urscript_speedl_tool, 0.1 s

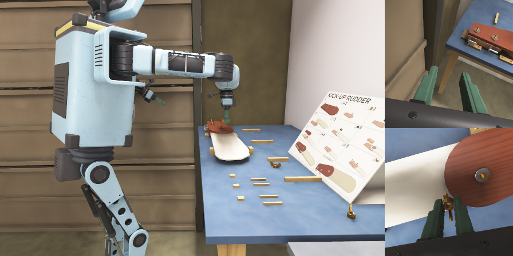R 170 245 1201, 0 100 1, 4 -1 100, 16. L -185 180 1480, 79 57 21, 25 0 -97, 35. Base. Camera 348, 0 23 97, 100 2 0

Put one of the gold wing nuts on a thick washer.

speedl(in_tool([0.042, 0.116, 0.001, 0.04, 0.03, -0.72]), a=5) # right
rq_move(255) # right
speedl(in_tool([0.000, 0.000, 0.000, 0.00, 0.00, 0.00]), a=5) # left
rq_move(174) # left
set_base([0.000, 0.000, 0.00])
